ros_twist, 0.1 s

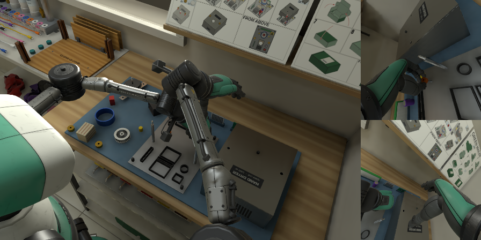R 594 -29 295, 22 -10 -97, 97 14 21, 96, tips 15 -12 123, 21 106 124, 4 106 125, -13 107 122, -28 104 102. L 609 41 61, 18 16 -97, -64 76 1, 8, tips 15 -36 124, 25 -61 127, 6 -55 125, -10 -42 57, -22 -42 52. Base. Camera 179 -357 811, 44 50 -75, 78 -62 4

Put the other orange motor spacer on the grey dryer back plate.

right_twist: {linear: {x: 0.000, y: 0.000, z: 0.000}, angular: {x: 0.00, y: 0.00, z: 0.00}}
right_gripper: {position: 0.096}
right_thumb: {thumb_x: 0.000, thumb_y: 0.000, thumb_z: 0.000}
right_index: {index_x: 0.000, index_y: 0.000, index_z: 0.000}
right_middle: {middle_x: 0.000, middle_y: 0.000, middle_z: 0.000}
right_ring: {ring_x: 0.000, ring_y: 0.000, ring_z: 0.000}
right_little: {little_x: 0.000, little_y: 0.000, little_z: 0.000}
left_twist: {linear: {x: -0.017, y: -0.002, z: -0.003}, angular: {x: 0.00, y: 0.00, z: 0.00}}
left_gripper: {position: 0.000}
left_thumb: {thumb_x: 0.000, thumb_y: 0.000, thumb_z: 0.000}
left_index: {index_x: 0.000, index_y: 0.000, index_z: 0.000}
left_middle: {middle_x: 0.000, middle_y: 0.000, middle_z: 0.000}
left_ring: {ring_x: 0.000, ring_y: 0.000, ring_z: 0.000}
left_little: {little_x: 0.000, little_y: 0.000, little_z: 0.000}
cmd_vel: {linear: {x: 0.000, y: 0.000}, angular: {z: 0.00}}
